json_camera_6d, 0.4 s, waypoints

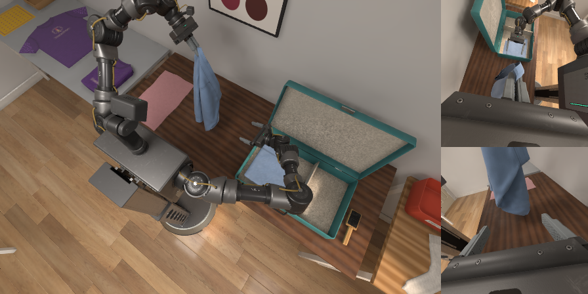R 153 -88 1119, -73 -35 59, 60 -74 30, 110. L -94 -405 856, 55 66 51, -60 74 -31, 4. Base. Camera 1261, -3 -40 -92
{"right": {"position": [0.153, -0.088, 1.119], "rotation": [-0.330, -0.568, -0.754, 0.600, -0.743, 0.297], "gripper": 0.110}, "left": {"position": [-0.094, -0.405, 0.856], "rotation": [0.578, 0.135, -0.805, -0.598, 0.741, -0.306], "gripper": 0.004}, "base": [0.000, 0.000, 0.000]}

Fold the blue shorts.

{"right": {"position": [0.153, -0.088, 1.119], "rotation": [-0.330, -0.568, -0.754, 0.600, -0.743, 0.297], "gripper": 0.110}, "left": {"position": [-0.094, -0.405, 0.855], "rotation": [0.576, 0.134, -0.806, -0.599, 0.740, -0.305], "gripper": 0.005}, "base": [0.000, 0.000, 0.000]}
